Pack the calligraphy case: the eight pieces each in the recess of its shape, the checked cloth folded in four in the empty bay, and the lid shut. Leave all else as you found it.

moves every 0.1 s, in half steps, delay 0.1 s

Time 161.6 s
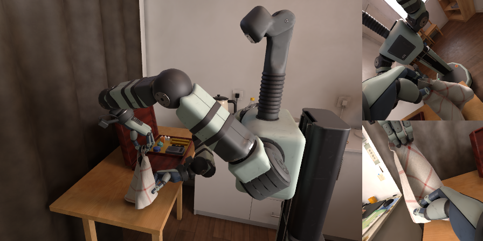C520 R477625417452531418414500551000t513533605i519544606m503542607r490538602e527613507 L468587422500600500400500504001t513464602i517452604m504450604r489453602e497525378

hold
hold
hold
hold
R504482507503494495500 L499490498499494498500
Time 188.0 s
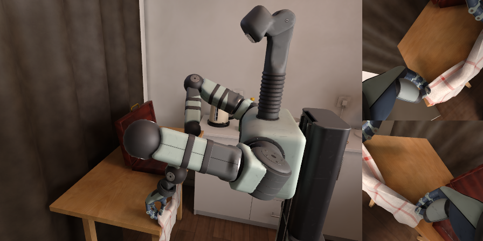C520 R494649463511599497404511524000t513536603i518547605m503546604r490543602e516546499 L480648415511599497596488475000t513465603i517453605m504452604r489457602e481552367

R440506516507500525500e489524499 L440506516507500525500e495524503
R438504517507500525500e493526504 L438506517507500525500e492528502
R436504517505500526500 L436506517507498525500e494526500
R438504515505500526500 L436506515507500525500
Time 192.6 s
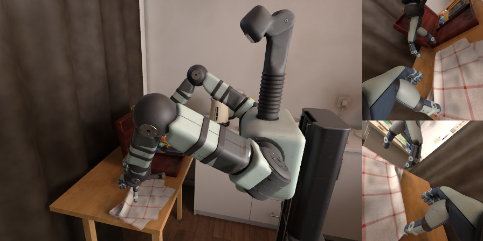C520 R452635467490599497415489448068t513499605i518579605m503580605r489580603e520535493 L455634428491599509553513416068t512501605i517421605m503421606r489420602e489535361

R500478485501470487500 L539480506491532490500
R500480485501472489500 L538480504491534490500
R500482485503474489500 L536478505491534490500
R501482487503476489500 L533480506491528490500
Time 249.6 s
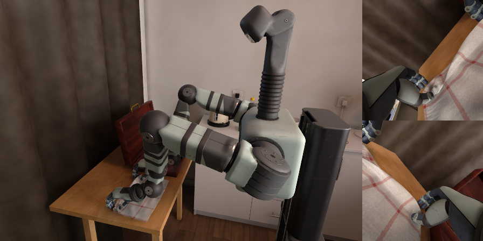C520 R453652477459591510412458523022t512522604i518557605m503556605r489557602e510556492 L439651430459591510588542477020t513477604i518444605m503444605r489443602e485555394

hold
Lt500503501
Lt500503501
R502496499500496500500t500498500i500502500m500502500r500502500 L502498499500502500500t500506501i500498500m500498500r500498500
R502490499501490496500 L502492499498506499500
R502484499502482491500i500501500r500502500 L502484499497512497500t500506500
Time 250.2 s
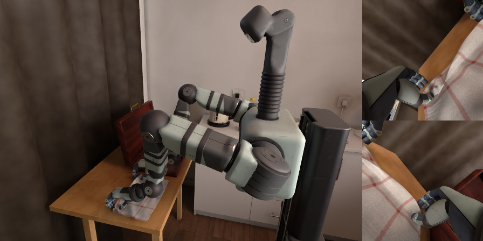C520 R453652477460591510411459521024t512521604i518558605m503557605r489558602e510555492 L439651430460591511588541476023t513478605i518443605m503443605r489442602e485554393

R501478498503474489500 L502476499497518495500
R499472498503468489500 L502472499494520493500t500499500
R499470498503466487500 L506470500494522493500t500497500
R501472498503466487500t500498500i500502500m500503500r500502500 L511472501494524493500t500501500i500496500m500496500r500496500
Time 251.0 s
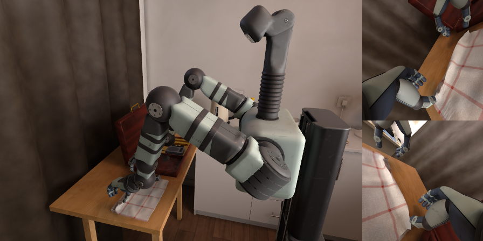C520 R453642476476597500405476478038t512514604i518565605m503565606r489566602e517538488 L443640430474596512578528444041t513487605i518434605m503434605r489433602e491537390

R500478485501470489500t500488500i500512500m500512500r500512500 L538478504491534490500t500512500i500489500m500488500r500488500
R500480485501472487500t500490500i500509500m500509500r500509500 L538478504491534490500i500492500
R500480485503472487500r500506500 L539478506492534488500
R500478485503472489500 L539478506492534488500
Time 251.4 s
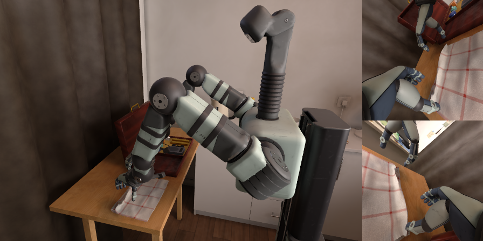C520 R453637472485599496411485457064t512501605i518578606m503578606r489579602e519535489 L452636431485598511563518424066t513500605i518421605m503421605r489420603e494531386

R500478484503472489500 L538478504491534490500
R500480485503472489500 L538478504491534490500
R500480485503470489500 L538480504491534488500
R500480485503470487500 L536480505491532490500
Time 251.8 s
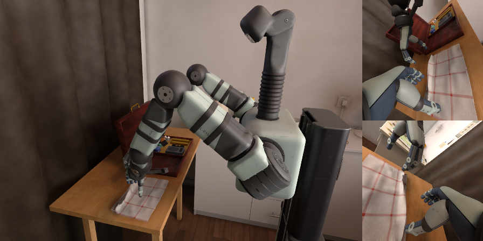C520 R453633469494600497421493438067t512499604i518579606m503579606r489580602e519534488 L460632432495600507542508410068t512501605i518421605m503420605r489420603e497527384

R502480485503472487500 L536480505491532490500
R502480485501476489500 L535480505493530489500
R501484487502482493500 L528486503494522493500
R500490494501488496500 L518490504497514495500
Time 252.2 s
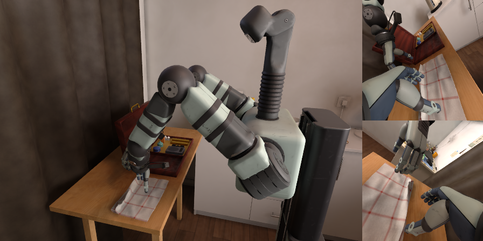C520 R453629466503600498435501424067t512499604i518579606m503579606r489580602e518535487 L468628433504600500521500402068t512501605i518421605m503420605r489420603e499524384

R501496498
hold
hold
hold
R501508489501492502500t501501500r500499500 L506510507501508502500t500499500i500501500m500502500r500502500
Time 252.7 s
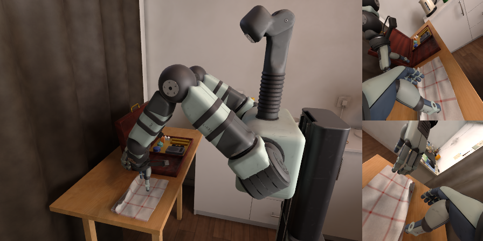C520 R453629466505600498438502422067t512499604i518579606m503579606r489580602e518535487 L469627433505600499517498401068t512501605i518421605m503420605r489420603e500523384

R497520480501484502500t501506500i500498500m501499499 L509522516501518504500t500496500i500502500m500501500
R494534471501476502500t500501500i500499500 L511534524503526503500t500500499i500501500m500501500r500500499
R491540467499470504500t500504500i500498500m500499500r500499500 L512540530503532503500t500499500i500501500m500501500r500501500
R492544463499466504500t500498500i499500500 L513544534503534503500t500501500
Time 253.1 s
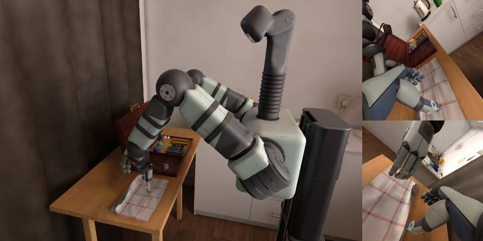C520 R452633462504600499447501415063t513502604i518578606m504578605r489579602e515540486 L470632437503600499505499400064t513499605i518422605m503421605r489421602e497528387

R494542462500468506500 L513542534505534503500
R498540469500472506500i500501500 L513540525505530503500
R498536478501478504500 L511538518503524503500
R498538486501488502500 L507538511501514502500
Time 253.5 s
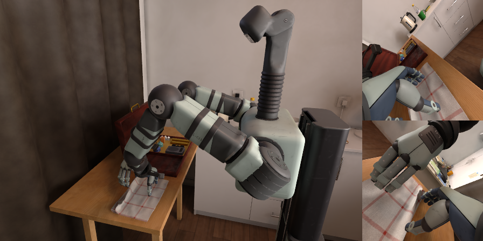C520 R450642455500600499469499405065t513501604i517578606m503578605r489579602e509552484 L472641444501600501480501402065t513500605i518422605m503422605r489422602e492538392

R500542492 L503542505501504502500
R501542498 L502542501
R504536499500500500500 L502536499
R504520499 L502520499
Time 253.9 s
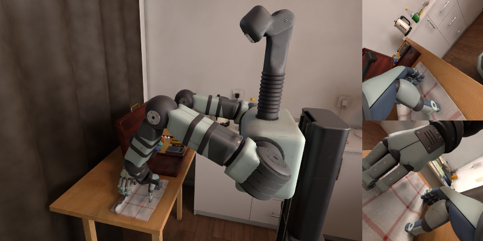C520 R450651453500600499474499403065t513501604i518578606m503578605r489579602e507560483 L473650445500600501474501404065t513500605i518422605m503422605r489422602e489545395

hold
hold
hold
hold
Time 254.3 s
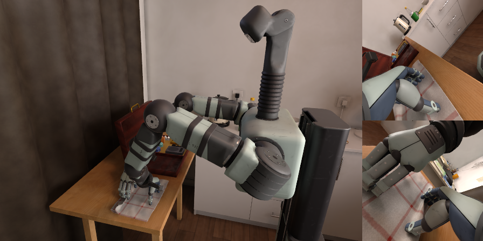C520 R450654453500600499474499403065t513501604i518578606m503578605r489579602e507563483 L473653445500600501474501403065t512500605i518422605m503422605r489422602e488548396

R502500499 L502500499
R502504499 L502504499
R502506499 L502506499
R502506499 L501508498
R502508501 L501508498
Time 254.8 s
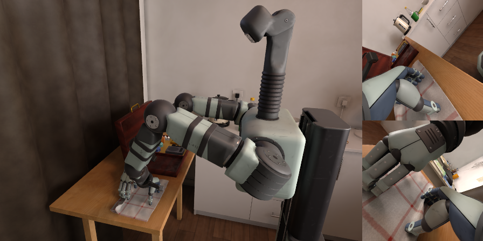C520 R450655453500600499474499403065t513500604i518578606m503578605r489579602e506563483 L473653446500600501474501403065t512500604i518422605m503422605r489422602e488548396

Lm500499500
Lt501499500i500499500
Rm501501500 Lt501498500
hold
L501508498499500498500
hold
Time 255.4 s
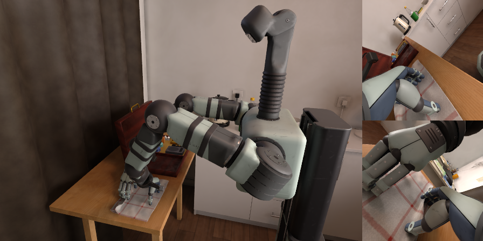C520 R450655453499600499474499403065t513500604i518578606m504578605r489579602e506564483 L473653445500600501474501403065t512500604i518422605m503422605r489422602e488548396

L502506499498500499500
R502506499499500498500i499500499m500501500
Rt499501500
hold
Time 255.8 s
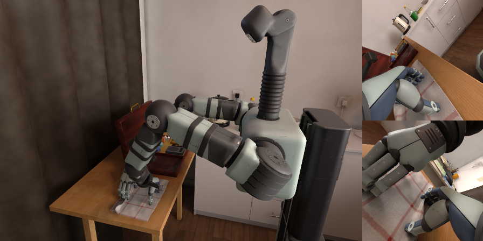C520 R449655453500600499474499403065t513500604i518578605m504578605r489579602e506564483 L473653445500600500474500404065t513500604i518422605m503422605r489422602e488548396

R504506501
hold
Rm500501501
Rt500503501i500497501m500499501r500497500 Lt500498501m500500501r500502500
Rt500507501i500494501m500498501r500493500 Lt500493500i500503500m500502500r500506500
Rt500512501i500492501m500497500r500493500 Lt500489500i500505500m500503500
R502508501t500514500i500493500m500496500 Lt500486500i500507500m500504500
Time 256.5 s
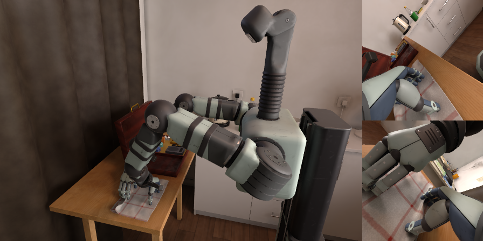C520 R450655453500600499474499403062t513501605i517575605m503578605r489574602e506564483 L473653445500600500474500404063t513498604i518423605m503422605r489425602e488548396

Ri500495500 Lt501487500i500507500m500505500r500503500
R504508499t501511500i500495500m500497500r500498500 Lt501488500i500507500m500506500r500504500
Rt501511499i500495500m500496500r500496500 Lt501489499i500507500m500506500r500505500
R504506499t501510499i500494500m500495500r500495500 Lt501490499i500507500m500506500r500505500
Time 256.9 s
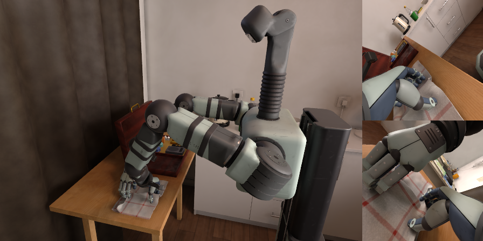C520 R450655453500600499474499403049t512509605i517569606m504574605r489571602e506564483 L473653445500600500474500403047t513488605i518429605m503428605r489430602e488548396

Rt501510499i500494500m500494500r500494500 Lt501490499i500507500m500505500r500505500
Rt501510499i500493499m500493500r500494500 Lt501492499i500507500m500505500r500505500
Rt500509499i500493499m500493500r500494500 Lt500493499i500508499m500505500r500505500
Rt500508499i500493499m500494500r500494500 Lt500494499i500508499m500505500r500505500
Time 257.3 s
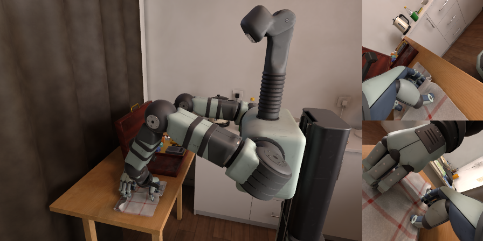C520 R450655453500600499474499403033t513519604i517563605m504567605r489564602e506564483 L473653446500600500474500404032t513479603i518434605m503434605r489436602e488548396

Rt500507498i500494499m500494499r500494500 Lt500495499i500507499m500505500r500505500
R502506499t500506499i500494499m500495499r500495500 Lt500495500i500506500m500504500r500504500
Rt500505499i500495499m500495499r500496500 Lt500496500i500505500m500504500r500504500
R504506501i500496500r500497500 L503506495t500496500i500505500m500503500r500503500
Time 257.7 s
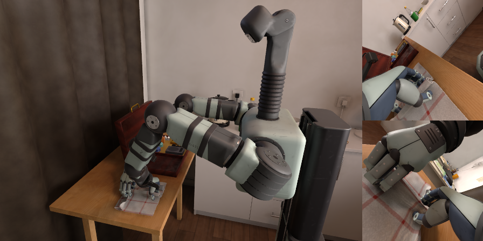C520 R449655453500600498474498403020t513526603i517556604m504561604r489557602e506564483 L473653446501600501474501404020t513473603i518441605m503440604r489441602e488548396

Rt500503499i500497500m500497500r500497500 L503508495t501496499i500505499m500504500r500504500
R504506501t500503499i500497500m500497500 Lr500504500
R502508501t500503500i500497500r500497500 Lt501496499i500504500m500503500
Rt500503500m500498500 Lm500502500r500502500
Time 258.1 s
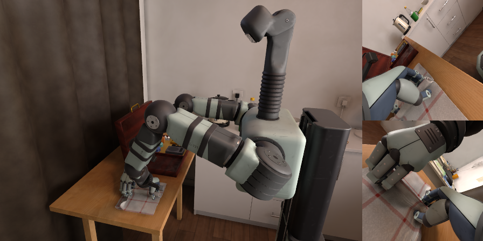C520 R450655453500600498474498403013t513529602i517553604m504557604r489554602e506564483 L473653446500600501474501404012t513469602i518445604m503444604r490446603e488548396

Ri500498500m500498500 Li500503500m500502500r500502500
Rt500503499i500497499m500497500r500498500 Lt500498500i500503500m500502500
Lt500498500i500503500m500502500r500502500
Rt500503499 Lt500497500i500503500m500502500
Ri500497500 Lt500497499i500504499m500502500r500502500
Lt500497499m500502500r500502500
Lt500497499i500504499m500502500r500502500
Rt500503500m500498500r500499500
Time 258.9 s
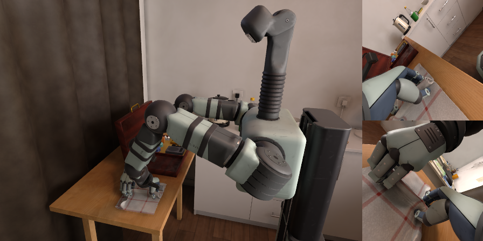C520 R449655452500600498474498403009t513531602i517551604m504555604r489551602e506565483 L473653446501600501474501404005t513466602i518449604m503448604r490450603e488548396

hold
Ri500497499
Rt500504499i500496499m500497500r500498500 Lm500501500r500501500
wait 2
R504506501 L501504498t501496499
R505504503t500504499 L501502498m500501500
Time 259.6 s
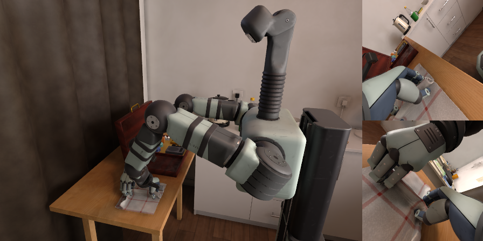C520 R449655452500600498474498403007t513532602i518550604m504553604r489548602e506565483 L473653446500600501474501404004t513466602i518449604m503449604r490451603e488548396

hold
R504502501 L501502498498500501500
Rt500504499i500496499r500499500 Li499504500m500502500
Rm500497499
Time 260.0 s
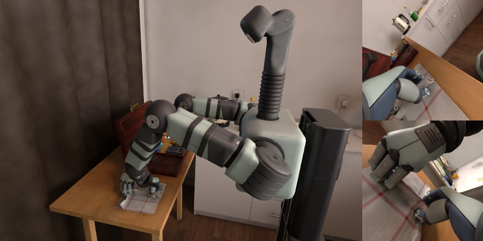C520 R450655453500600498474498403007t513532602i518550604m504553605r489548602e506564483 L473653446500600500474500404004t513465602i518449604m503449604r490452603e488548396

Lr500501500
Rt500505499i500495499 L501502498t500496499i500504499m500502500r500502500
R502502501m500498500 Lt500495499
R504490501r500499500 L501490498
R504474501m500498500 L501474498i500505498m500503499
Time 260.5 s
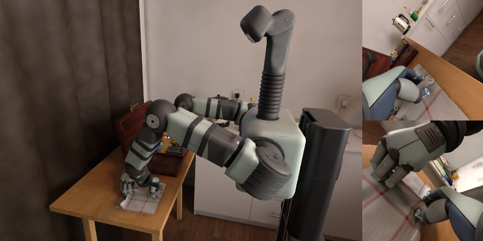C520 R450655453500600499474499403005t514532603i518550605m504551604r489548602e506564483 L473653446500600500474500404003t513465603i518450605m503450605r489453603e488548396

R504462499t500506498i499494499r500498500 L502462499t501495498r500502499
R506462498m500498500 L502462499
R504474499 L502476499
Rt500506498i500495498m500498500r500498500 L502490499r500501500
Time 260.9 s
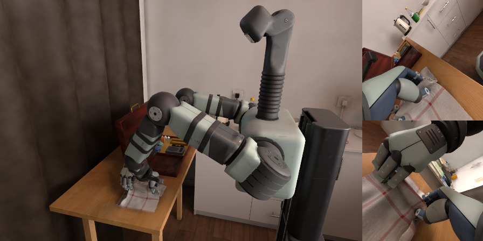C520 R450648453500600499474499403003t513533603i517548605m503550604r489546603e507558483 L473646445500600499474499404002t513465603i518451605m503451605r489454602e491542395

Ri500494498
R501500498
Rm500498499
Rt500507498
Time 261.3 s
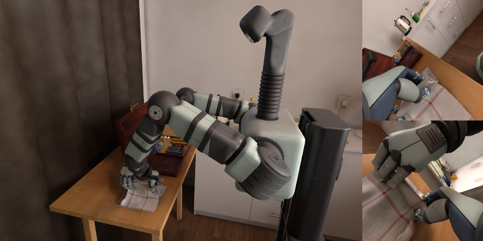C520 R450647453500600499474499403002t513533603i518548605m503549605r489545603e508557483 L473646446500600499474500404002t513465602i518451604m503451605r489454602e491542395

R504498499r500498499
R504498501
hold
hold
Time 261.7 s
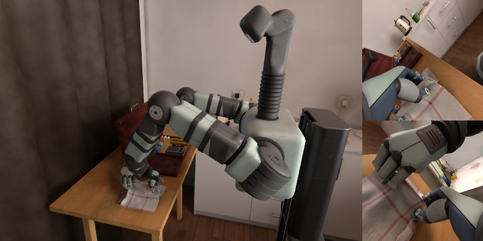C520 R450647453500600499474499403002t513533603i518548605m503549604r489545602e508557483 L473646445500600499474500403002t513465602i518451604m503451605r489455602e491542395

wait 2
R503474503 L501476502
R505448509502500499500 L502450506
R506430513 L504432514500498500500
R507424519502500499500 L504424524
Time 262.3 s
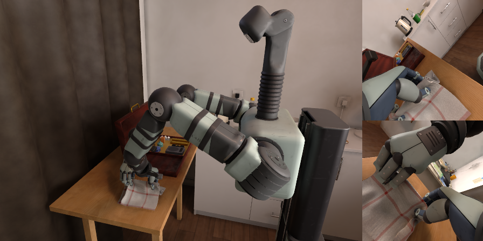C520 R450642454500600499474499403002t513533603i518548605m503549604r489544602e509553483 L472641446500600499474500403002t513465602i518451604m503451605r489455602e493538395

R507424533506498498500 L504426538504498499500
R507432550510498497500 L506436554508500500500
R509454570512500497500 L509456572512500499500
R513478586514500496500 L513478586514500496500
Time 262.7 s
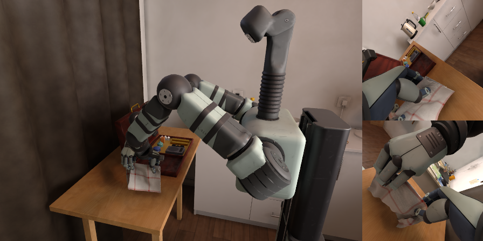C520 R451626461501600504475504403002t513533603i518548605m503549604r489544602e513542486 L473625454501600502475503403002t513465602i518451604m503451605r489455602e498530394

R518500590514500496500 L518502590514500496500
R522516587514500496500 L522516587514500496500
R524524581514500496500 L524524581514500496500e480554524
R524528574514500496500 L522528575514498496500e477560521
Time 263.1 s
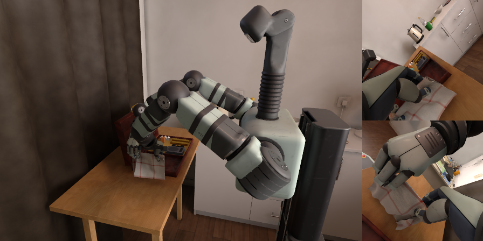C520 R454625481504599513475514404002t513533603i518548605m503549604r489544602e516541491 L477624474504599512475513404002t513465602i518451604m503451605r489455602e497537401

R523530570514500496500 L519532571514498498500e479566522
R521532569512500497500 L521532569512500499500e484568525
R518532566512500497500 L519532563512500499500e485570521
R518532559514500496500 L518532557514500496500e489572520
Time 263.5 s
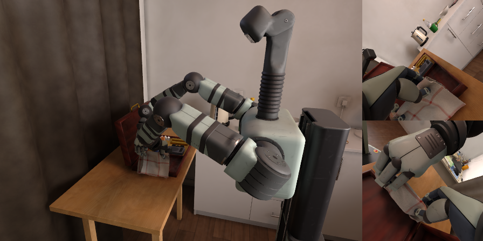C520 R459632497506597522475523406002t513533603i518548605m503549604r489544602e516544495 L481631491506598521476522405002t513465602i518451604m503451605r489455602e493550406

R516532552514500496500 L516534552514500496500e492576517
R515532548514500498500 L515534548514500498500e496578516
R515534548514500498500 L514536546514500498500e503580518
R514534544514500496500 L513534542514498496500e508576521
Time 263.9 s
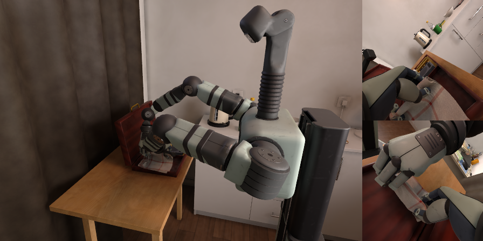C520 R462639510509595531476532409002t513533603i518547605m503549604r489544602e515548497 L485639504508595530476531408002t513465602i518450605m503451605r489455602e491565410

R514530538510500497500 L512530536510498497500e513566519
R512526530506500498500 L510526530506500500500
R509524527506500498500 L509522527506500500500
R508520523 L508520521
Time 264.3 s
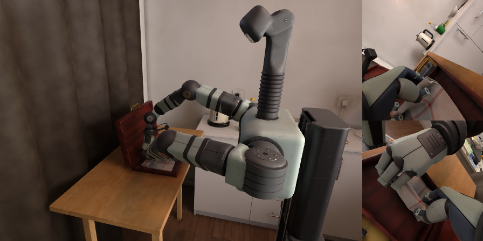C520 R465646520511592538477539411002t513533603i518547605m503549604r489544602e514553499 L487646513510592537477538410001t513465602i518450605m503451605r489455602e494579414

R505510511 L505512511
R502502501
hold
hold
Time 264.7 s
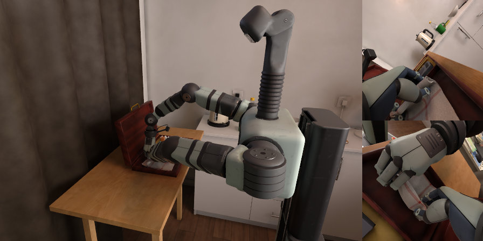C520 R466649523511591539477541412002t513533603i518547605m503548604r489544602e513556500 L488649516510592538477540411001t513465602i518450605m503451605r489455602e497584417

hold
hold
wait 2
L503496495
hold
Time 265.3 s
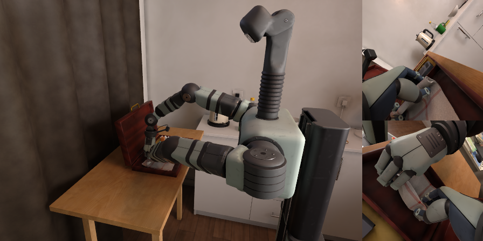C520 R466649523511591539477541412002t513533603i518547605m503548604r489544602e513556500 L488649516510592538477540411001t513465602i518450605m503451605r489455602e497584417

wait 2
Rt500506498m500499500r500501500 Lt500496499i500504499m500501499r500499500
Rt500499500i500501500m500503501r500505500 Lt500503501i500499500m500498500r500495500
R503498497t500492501i500507500m500507501r500510500 Lt499510502i500495501m500494501r500492500
Rt499489501i500509500m500508501r501508500 Lt499513502i500493501m500493501r500492500
Ri500508500r500509500 Lt499511501r500492500
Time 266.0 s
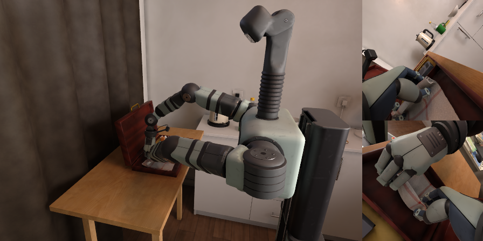C520 R466649523511591539477541412006t513531604i518549605m503551605r489548602e513556500 L488649516510592538477540411006t513467603i518449605m503449605r489451602e497584417

Rr500505500
Rt500498500
hold
hold
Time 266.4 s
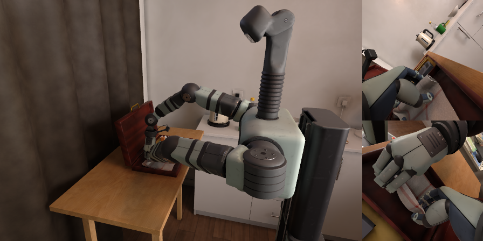C520 R466649523511591539477541412022t512522604i518557605m503557606r489557602e513556500 L488649516510592538477540411022t512478604i518443606m503443605r489443602e497584417

hold
R501488498497508503500t500498500i500501500m500502500r500502500 L501488498498498501500t500501501i500499500m500499500r500499500
R502476499494516508500i500502500 L501476498496494499500t500502501i500498500m500498500r500498500
R504466499491522511500 L503466495494490500500t500502500e487468489
R506460500487528512500 L503462489492488500500e483458484
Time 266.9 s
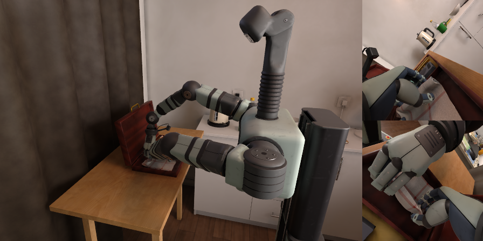C520 R466646523511593536469537413025t512521604i518558605m503558606r489558602e515553501 L488646516509593537480538410025t512479605i518442606m503442605r489442602e496581416

R509456502485530512500e513486519 L497458474489484499500e485440481
R510456506487530514500e532464525 L492456456485480498500e485424475
R514456507487530514500e540454535 L488458439482476496500e484420463
R519454507485530512500 L486460427481476499500e487420458
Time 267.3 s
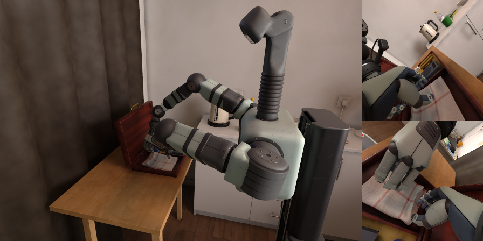C520 R467638524508597524446524419026t512520604i518559605m503559606r489559602e520545505 L486637509506596529493529405026t512480604i518441606m503441605r489441602e493567412

R519460509485530512500 L487466421479476499500e492426456
R517460510487530514500 L485464421481474497500
R518460512487532514500 L485464423481474497500
R518460512485532512500 L485466423481476497500
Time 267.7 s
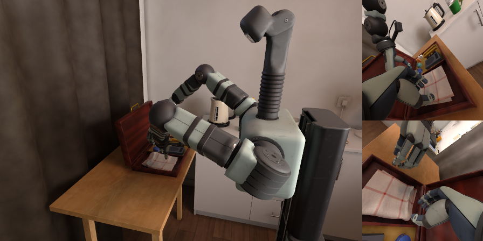C520 R470629526502599512427510432026t512520604i518559605m503559606r489559602e529536510 L482630492503599516513515402026t512480604i518441606m503441605r489441602e490550402

R520460511485530512500 L485464423479476499500
R519460509487530514500 L483464424479476499500
R517460510487530514500 L483466424481476497500
R517462508487528512500 L485468428482476496500
